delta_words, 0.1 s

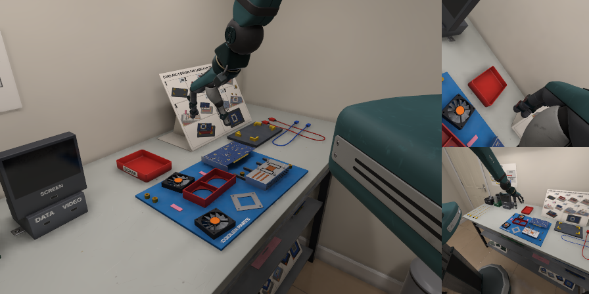R -26 250 707, 13 98 18, -81 0 59, 93, tips 15 -8 124, 21 99 126, 4 102 126. Base. Camera 478, 1 43 90, 100 -2 0

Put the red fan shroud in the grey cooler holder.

R down 21 tipaway 0 close 1t500500500i500502499m500500500
